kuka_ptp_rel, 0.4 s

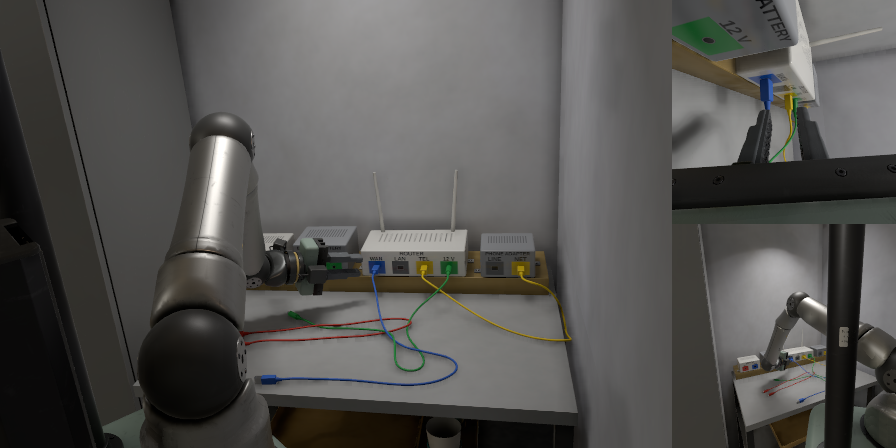R joints -53 59 4 92 79 -75 -113, 558 394 91, 94 -29 -20, 15 -17 97, 24. Torso joints 515. Base. Camera -162 -590 621, 54 77 -34, 80 -60 -10

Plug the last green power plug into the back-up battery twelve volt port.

PTP_REL {A1 7.54, A2 -12.74, A3 4.70, A4 17.30, A5 -18.75, A6 21.45, A7 17.69}
